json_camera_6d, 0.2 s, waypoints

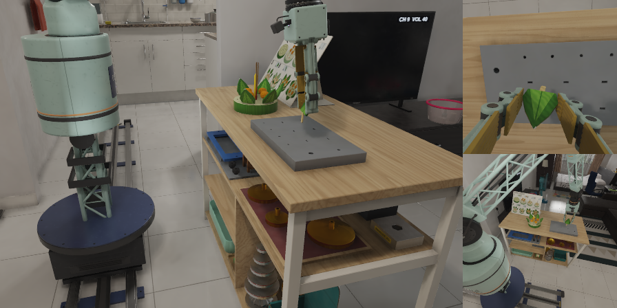R 208 -143 952, 11 94 33, -10 -32 94, 59. Camera 1119, 0 -92 -40
{"arm": {"position": [0.208, -0.143, 0.952], "rotation": [-0.989, 0.139, -0.059, -0.101, -0.320, 0.942], "gripper": 0.059}}

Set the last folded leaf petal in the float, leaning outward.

{"arm": {"position": [0.198, -0.157, 0.966], "rotation": [-0.993, 0.076, 0.089, 0.056, -0.358, 0.932], "gripper": 0.050}}
